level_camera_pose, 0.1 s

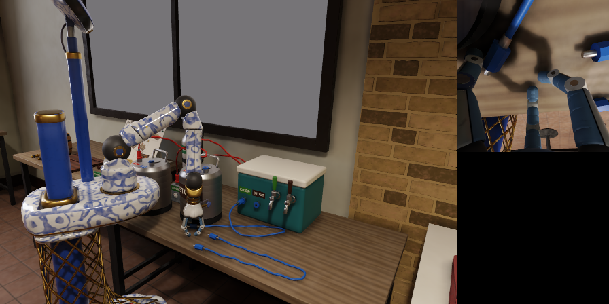R -157 737 1300, -5 100 0, 24 1 -97, 62, tips 0 -83 146, 15 8 146, -15 9 146. Base. Camera 752, 0 26 96, 100 -1 0
R461684575495600500524501403062t500500500i500500500m500500500 B500500500

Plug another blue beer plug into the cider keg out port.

R462684573495600500524501403062i501500500
